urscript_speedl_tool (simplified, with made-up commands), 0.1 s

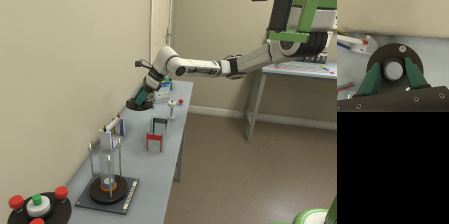R -106 473 1014, -54 84 -5, -10 -1 99, 49. Base. Camera 619, 2 46 89, 100 -5 0

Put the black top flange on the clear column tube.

speedl(in_tool([0.149, -0.185, -0.043, 0.04, 0.07, -0.09]), a=5)
rq_move(143)
set_base([0.000, 0.000, 0.00])
